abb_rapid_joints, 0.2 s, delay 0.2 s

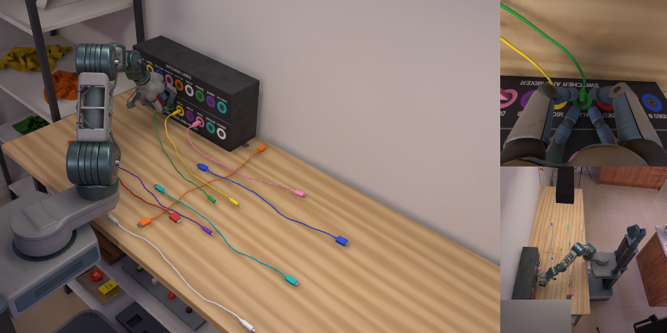R joints 6 -48 35 88 24 28 -22, 714 257 82, 56 2 -83, 56 73 40, 31, tips 0 -25 158, 26 0 158, 0 24 157, -22 0 156. Torso joints 575. Base. Camera -324 -940 1026, 63 48 -62, 64 -77 5
MoveAbsJ [6.2,-48.2,35.1,87.8,23.9,27.5,-21.9], vmax, fine, tool0;
g_MoveTo 30.8;
Set_thumb [0.0,-25.3,157.8];
Set_index [26.1,0.0,157.6];
Set_middle [0.0,24.5,157.1];
Set_ring [-21.8,0.0,155.7];
Set_torso [575.1];
Set_base [0.0,0.0,0.0];

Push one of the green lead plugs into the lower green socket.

MoveAbsJ [6.1,-48.1,35.1,87.5,24.1,27.6,-22.2], vmax, fine, tool0;
g_MoveTo 33.3;
Set_thumb [0.0,-25.5,157.9];
Set_index [25.0,0.0,157.5];
Set_middle [0.0,27.5,158.1];
Set_ring [-32.7,0.0,159.9];
